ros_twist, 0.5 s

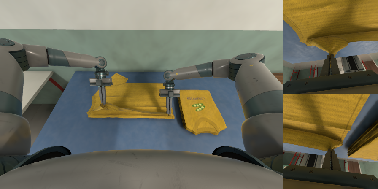R 400 -192 78, -72 -1 -70, 1 -100 1, 3. L 440 261 147, -68 -1 -73, 1 -100 0, 5. Base. Head 0 56. Camera 128 1 714, 56 0 -83, 0 -100 0

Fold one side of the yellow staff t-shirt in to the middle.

right_twist: {linear: {x: -0.089, y: 0.006, z: -0.006}, angular: {x: 0.01, y: -0.42, z: 0.00}}
right_gripper: {position: 0.002}
left_twist: {linear: {x: -0.168, y: -0.001, z: 0.006}, angular: {x: 0.00, y: -0.21, z: 0.00}}
left_gripper: {position: 0.002}
cmd_vel: {linear: {x: 0.000, y: 0.000}, angular: {z: 0.000}}
head: {pan: 0.00, tilt: 0.00}
